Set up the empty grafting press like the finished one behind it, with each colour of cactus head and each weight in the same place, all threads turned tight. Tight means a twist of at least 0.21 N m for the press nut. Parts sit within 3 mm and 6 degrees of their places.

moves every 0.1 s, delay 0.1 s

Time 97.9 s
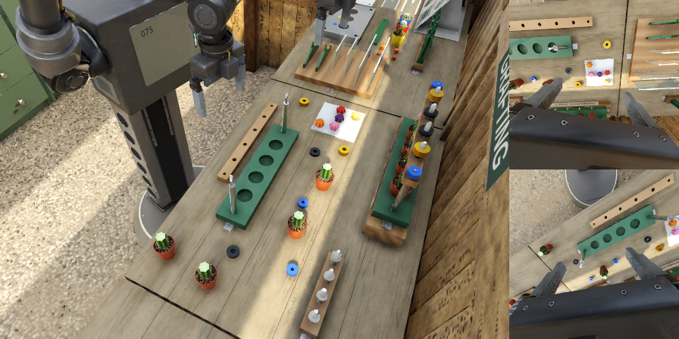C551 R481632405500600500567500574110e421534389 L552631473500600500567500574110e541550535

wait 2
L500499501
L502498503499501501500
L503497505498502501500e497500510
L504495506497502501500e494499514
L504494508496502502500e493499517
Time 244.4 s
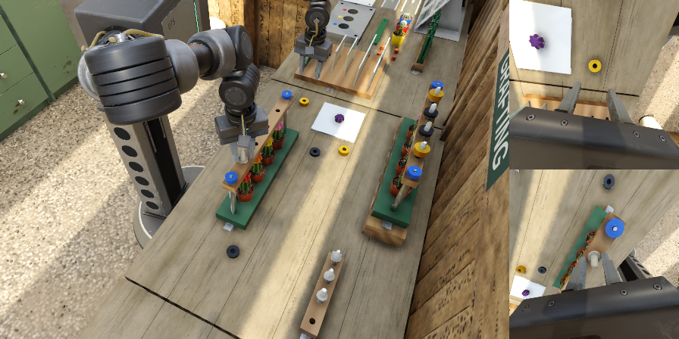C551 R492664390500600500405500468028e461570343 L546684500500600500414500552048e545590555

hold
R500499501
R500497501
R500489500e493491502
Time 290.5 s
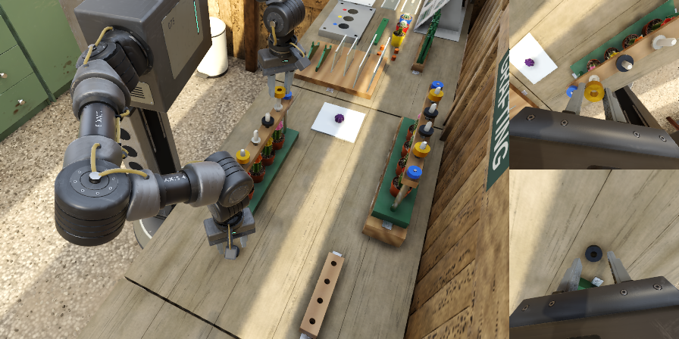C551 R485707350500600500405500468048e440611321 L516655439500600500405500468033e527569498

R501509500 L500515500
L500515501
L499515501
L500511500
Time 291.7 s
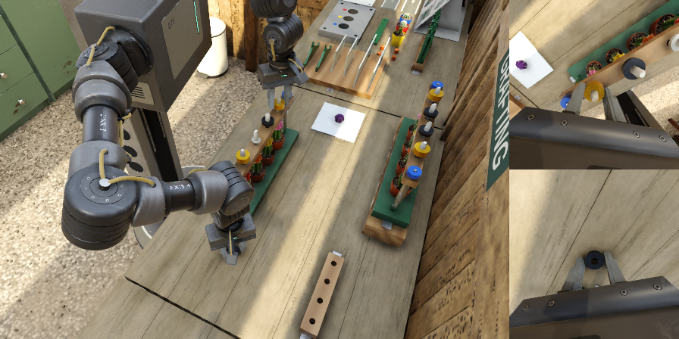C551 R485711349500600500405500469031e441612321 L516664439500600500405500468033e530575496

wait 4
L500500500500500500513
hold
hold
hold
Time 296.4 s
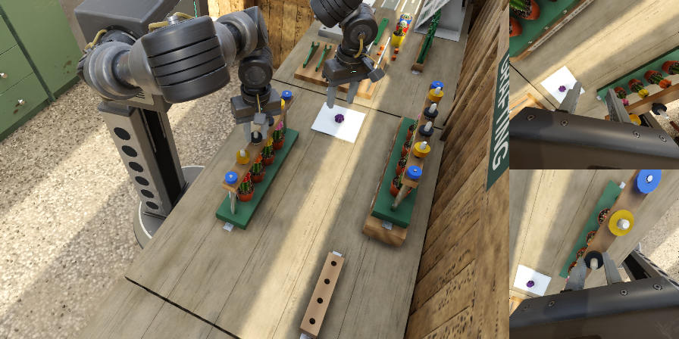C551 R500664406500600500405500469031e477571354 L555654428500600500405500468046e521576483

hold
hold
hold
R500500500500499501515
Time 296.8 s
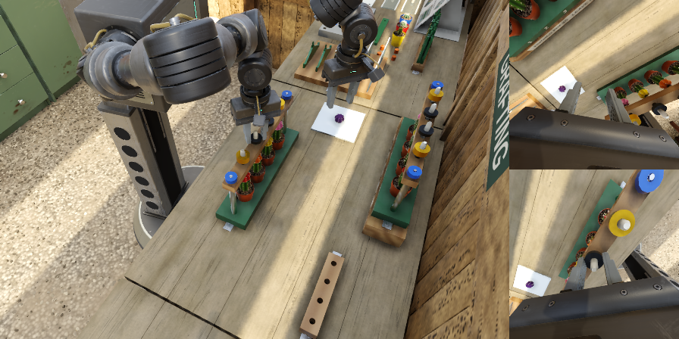C551 R500664406501600500405501469031e477571354 L555654428500600500405500468046e521576483

hold
R500500500500500500500
hold
hold
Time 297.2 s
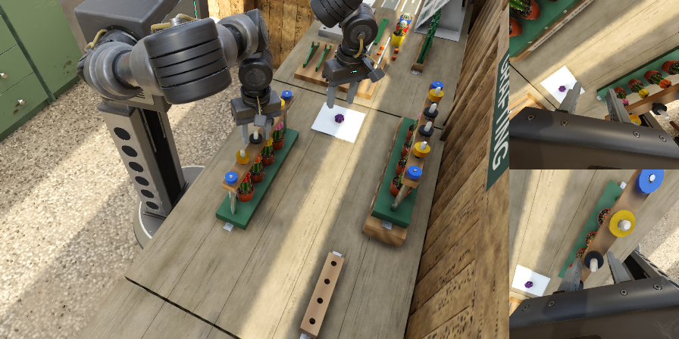C551 R500665406500600500405500469046e477571354 L555654428500600500405500468046e521576483

R500497501
R501494500
R503486497
R507478492
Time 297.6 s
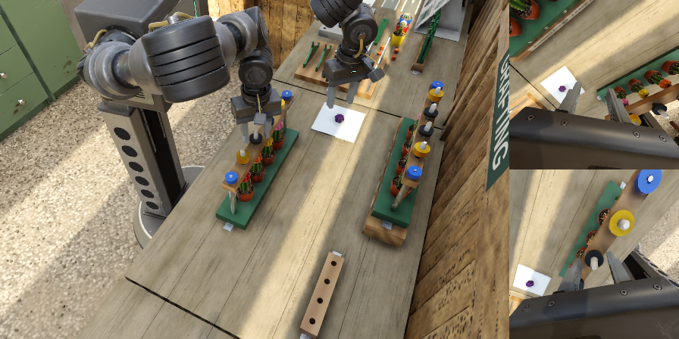C551 R501662406500600500405500468046e475569354 L555654428500600500405500468046e521576483

R516477481
R525481471
R532490463e491501493
R535497460
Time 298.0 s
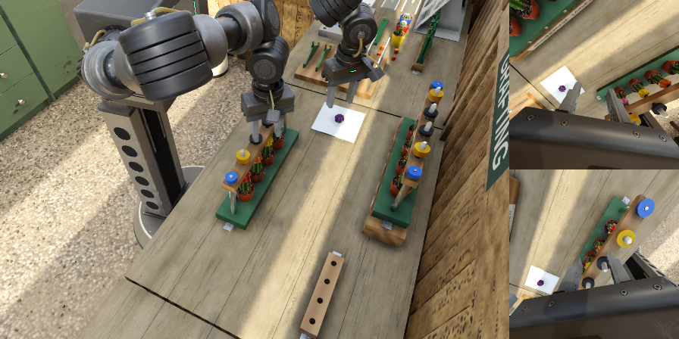C551 R510654395500600500405500469046e470568351 L555654428500600500405500468046e521576483

R536499459
R535499460
R529500466
R523501473
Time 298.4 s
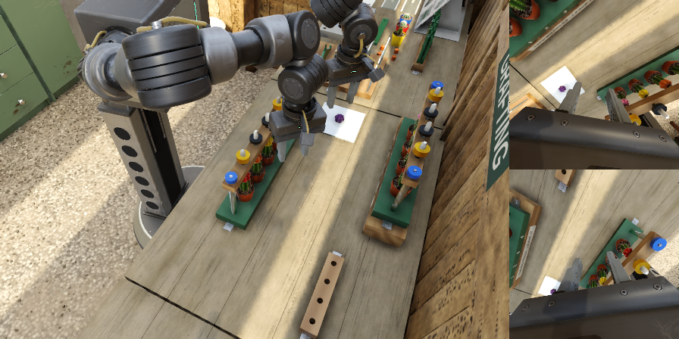C551 R524654379499600501405500469046e471571350 L555654428500600500405500468046e521576483

R515500484
R508500493
R503500498
hold
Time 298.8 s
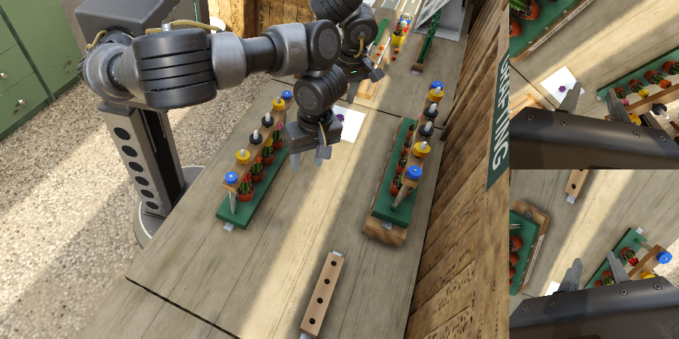C551 R528654374500600500405500469046e473571351 L555654428500600500405500468046e521576483

hold
hold
hold
hold
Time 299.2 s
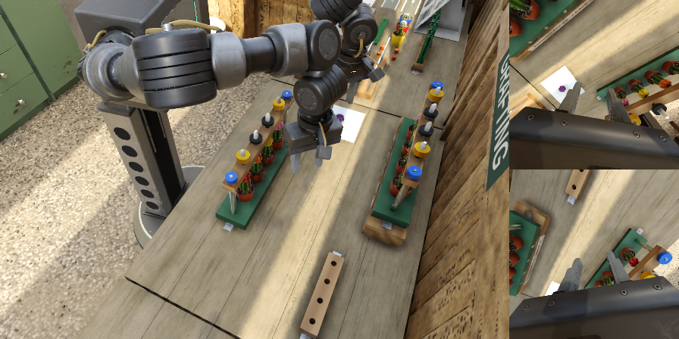C551 R528654374500600500405500469046e473571350 L555654428500600500405500468046e521576483

hold
hold
hold
hold
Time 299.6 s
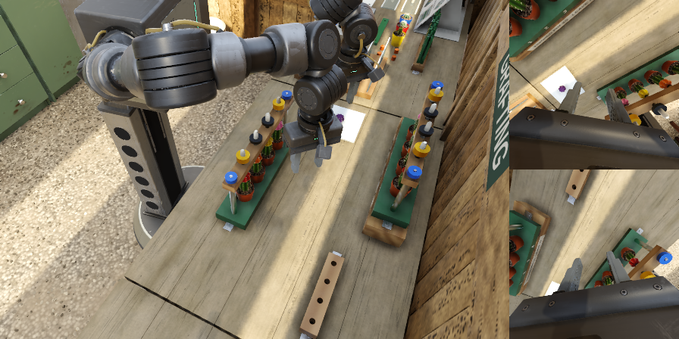C551 R528654374500600500405500469046e473571350 L555654428500600500405500468046e521576483

done
